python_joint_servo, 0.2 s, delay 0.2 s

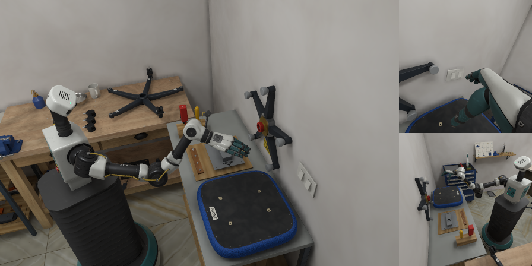R joints 65 30 78 -17 -82 51, 605 -572 372, 55 -26 -79, 24 -86 44, 96, tips 15 -12 123, 21 106 124, 4 106 125, -13 107 122, -28 104 102. Torso joints 328. Base. Camera -69 -1362 1337, 40 66 -64, 82 -57 -7
arm.servo_j([1.141, 0.520, 1.364, -0.296, -1.424, 0.892])
arm.gripper.move(0.096)
arm.move_thumb(0.015, -0.012, 0.123)
arm.move_index(0.021, 0.106, 0.124)
arm.move_middle(0.004, 0.106, 0.125)
arm.move_ring(-0.013, 0.107, 0.122)
arm.move_little(-0.028, 0.104, 0.102)
torso.move(0.328)
base.move(0.000, 0.000, 0.000)

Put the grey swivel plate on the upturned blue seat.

arm.servo_j([1.097, 0.449, 1.292, -0.060, -1.352, 0.755])
